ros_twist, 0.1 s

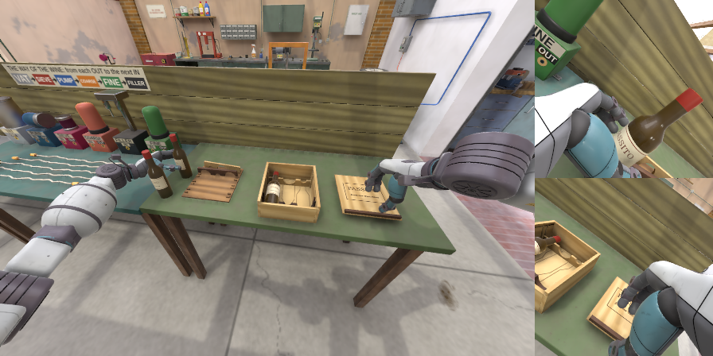R 646 -261 179, 10 1 -99, 99 10 10, 54, tips 21 21 153, 34 95 155, 9 96 154. L 862 514 83, 25 -95 -20, -97 -26 1, 70, tips 21 -13 153, 34 -104 155, 9 -103 154. Base. Camera 235 12 553, 77 11 -63, 14 -99 0

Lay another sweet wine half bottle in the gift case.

right_twist: {linear: {x: 0.000, y: 0.000, z: 0.000}, angular: {x: 0.00, y: 0.00, z: 0.00}}
right_gripper: {position: 0.054}
right_thumb: {thumb_x: 0.000, thumb_y: 0.000, thumb_z: 0.000}
right_index: {index_x: 0.000, index_y: 0.000, index_z: 0.000}
right_middle: {middle_x: 0.000, middle_y: 0.000, middle_z: 0.000}
left_twist: {linear: {x: 0.000, y: 0.000, z: 0.000}, angular: {x: 0.00, y: 0.00, z: 0.00}}
left_gripper: {position: 0.065}
left_thumb: {thumb_x: -0.001, thumb_y: -0.036, thumb_z: 0.000}
left_index: {index_x: 0.000, index_y: 0.024, index_z: 0.000}
left_middle: {middle_x: 0.000, middle_y: 0.024, middle_z: 0.000}
cmd_vel: {linear: {x: 0.000, y: 0.000}, angular: {z: 0.00}}
